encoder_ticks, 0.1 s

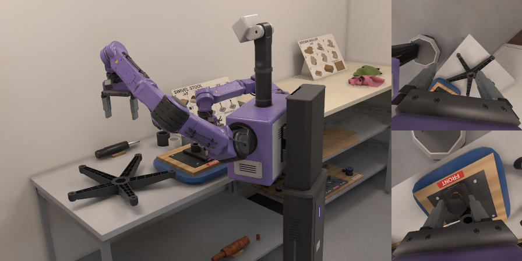R joints 99 56 86 127 61 109 -110, 393 -164 846, 0 0 -100, 57 82 0, 56. L joints 159 52 49 87 4 -144 4, 440 344 1134, 0 0 -100, 98 17 0, 94. Torso joints 614. Base. Camera -543 1492 1600, 48 -81 -34, -87 -49 -6
3171,2687,3023,3491,2742,3283,800,56,3863,2644,2609,3040,2090,404,2097,94,614,0,0,2048

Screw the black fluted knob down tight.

3171,2687,3023,3491,2742,3283,800,16,3863,2644,2609,3040,2090,404,2097,94,614,0,0,2048
